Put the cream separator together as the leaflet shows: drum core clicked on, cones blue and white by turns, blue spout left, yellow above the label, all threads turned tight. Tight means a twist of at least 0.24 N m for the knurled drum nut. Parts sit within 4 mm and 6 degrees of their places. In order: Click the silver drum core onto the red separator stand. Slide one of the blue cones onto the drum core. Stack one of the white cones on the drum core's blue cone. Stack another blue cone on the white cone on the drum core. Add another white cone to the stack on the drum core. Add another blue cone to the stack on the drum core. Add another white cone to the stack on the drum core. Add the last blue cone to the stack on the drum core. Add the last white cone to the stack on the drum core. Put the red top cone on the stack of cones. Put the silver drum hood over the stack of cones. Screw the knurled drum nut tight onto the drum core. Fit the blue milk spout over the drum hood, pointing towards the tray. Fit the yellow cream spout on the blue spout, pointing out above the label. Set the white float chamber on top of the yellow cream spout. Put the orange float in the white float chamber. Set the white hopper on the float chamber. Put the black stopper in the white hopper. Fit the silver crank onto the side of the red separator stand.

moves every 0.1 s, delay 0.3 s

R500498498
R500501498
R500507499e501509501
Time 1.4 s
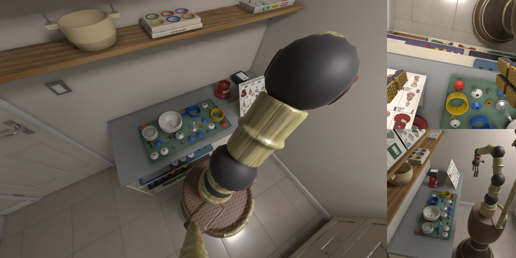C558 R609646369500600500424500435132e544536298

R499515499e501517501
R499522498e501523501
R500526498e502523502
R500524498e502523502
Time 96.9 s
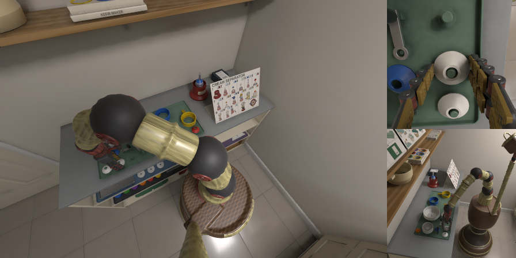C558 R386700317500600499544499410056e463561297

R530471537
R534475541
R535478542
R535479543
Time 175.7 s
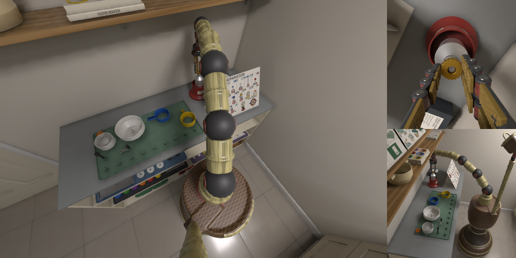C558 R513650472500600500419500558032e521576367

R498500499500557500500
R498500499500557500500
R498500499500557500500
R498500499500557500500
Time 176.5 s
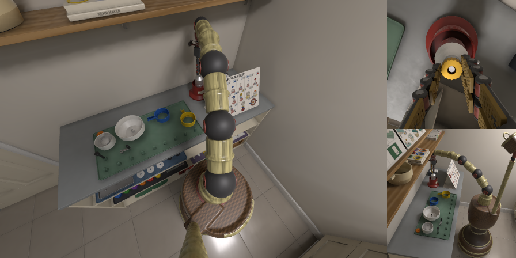C558 R513651472500600500563500578032e521577368

hold
R499500499500503500500
hold
hold
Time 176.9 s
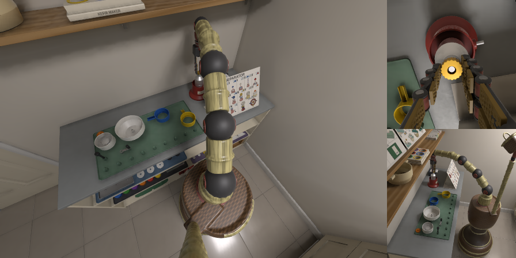C558 R513651472500600500596500529032e521577368

R499500499501500500510
hold
hold
hold
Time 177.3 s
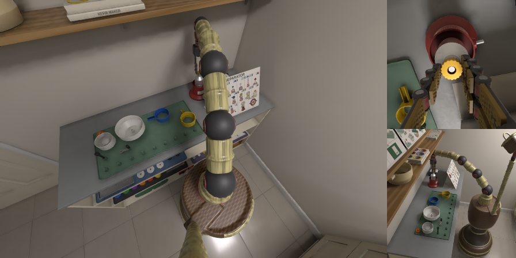C558 R513651472500600499596500527032e521577368

hold
hold
hold
hold
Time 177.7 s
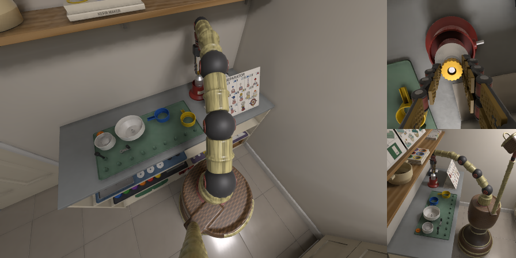C558 R513651472500600500596500527036e521577368

R500497498500496500500
R500498499500478500500
R500499499500459500500
R500498498500449500500
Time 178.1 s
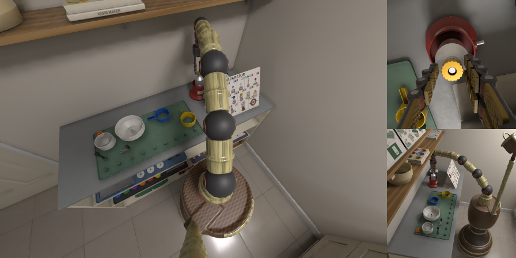C558 R513651472500600500596500528042e521576367

R500498497500446501500
R500497498500446501500
R500498498500446500500
R500498498500446500500
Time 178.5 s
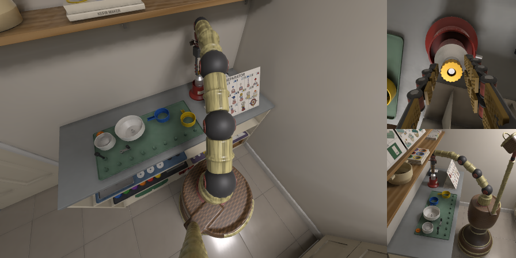C558 R513651472500600500565500576042e521577367

R500498498500446500500
R500497498500446500500
R500498498500446500500
R500498498500446500500
